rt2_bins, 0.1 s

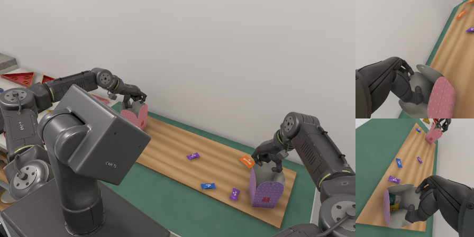R 578 -164 139, 6 -25 -97, 19 95 -24, 20, tips 14 17 91, 14 62 92, 5 37 59, -8 35 51, -18 34 45. L 595 412 127, 21 -4 -98, -89 41 -21, 20, tips 14 -16 91, 14 -62 92, 5 -36 60, -8 -35 52, -18 -33 47. Base. Camera -105 -299 734, 68 48 -56, 60 -80 5

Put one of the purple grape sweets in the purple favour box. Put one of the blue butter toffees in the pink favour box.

0 131 147 126 132 128 125 190 128 128 128 128 128 128 128 128 128 128 128 128 128 128 128 118 126 131 128 131 121 192 128 128 128 128 128 128 128 128 128 128 128 128 128 128 128 128 128 128
